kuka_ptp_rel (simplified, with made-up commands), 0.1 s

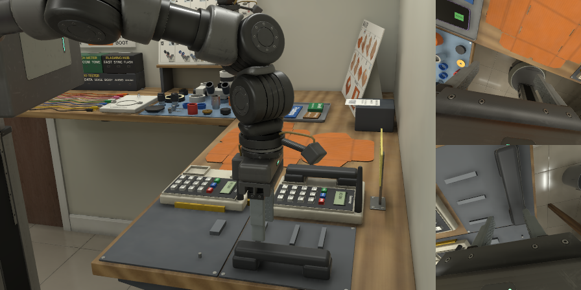R joints 100 26 -125 64 -66 22 -41, 638 -338 870, -1 1 -100, -15 -99 0, 56. L joints -46 135 44 106 -71 25 143, 494 396 1029, 0 0 -100, 0 -100 0, 110. Torso joints 700. Base. Camera 691 -1047 1240, -16 94 -31, 99 15 -5

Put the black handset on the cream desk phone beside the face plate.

R: PTP_REL {A1 -0.67, A2 -1.20, A3 -1.38, A4 -4.05, A5 0.24, A6 2.20, A7 -2.20}
L: PTP_REL {A1 0.06, A2 -0.04, A3 0.02, A4 0.11, A5 -0.02, A6 -0.02, A7 0.07}
